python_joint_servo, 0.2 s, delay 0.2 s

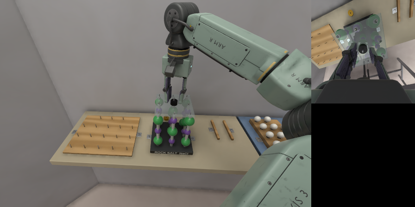R joints 57 117 -69 94 -61 107 -115, 682 -18 219, 0 0 -100, -31 -95 0, 35. Torso joints 604. Camera 243 8 500, 81 8 -58, 9 -100 0
arm.servo_j([0.988, 2.037, -1.204, 1.646, -1.059, 1.860, -2.002])
arm.gripper.move(0.035)
torso.move(0.604)

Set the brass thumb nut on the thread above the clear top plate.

arm.servo_j([0.932, 2.099, -1.249, 1.524, -1.037, 1.868, -1.798])
